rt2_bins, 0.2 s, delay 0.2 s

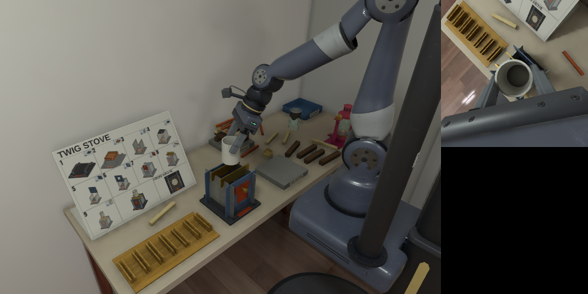R 382 187 238, 23 39 -89, 87 -50 1, 56. Base. Camera -210 749 748, 63 -56 -54, -66 -75 -1

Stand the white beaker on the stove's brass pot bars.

0 128 128 128 128 128 128 131 128 128 128
